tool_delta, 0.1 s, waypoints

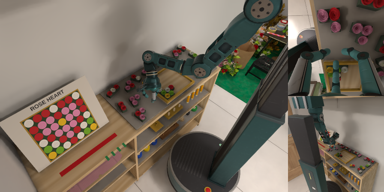R 44 874 750, 0 100 1, -19 -1 98, 36, tips 0 -26 152, 23 13 153, -23 13 153. Base. Camera 1731, 0 76 65, 100 0 0

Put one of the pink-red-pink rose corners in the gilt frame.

R553434506501500465501t500500500i500500500m500500500 B500500500
